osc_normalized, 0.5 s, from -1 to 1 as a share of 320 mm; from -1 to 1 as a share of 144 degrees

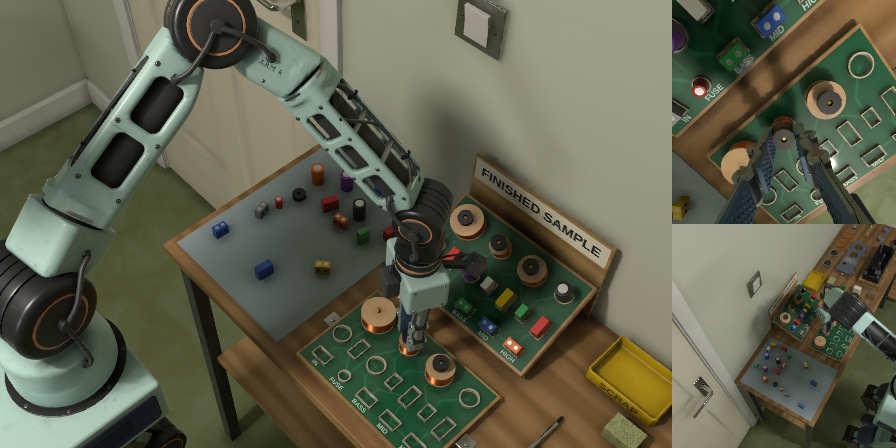R 465 -192 64, 0 0 -100, -43 -90 0, 25. Base. Camera -57 -614 1131, 42 48 -77, 74 -67 -1

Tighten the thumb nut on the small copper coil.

[0.000, 0.000, 0.000, 0.000, 0.000, -0.001, 0.43, 0.000, 0.000, 0.000]
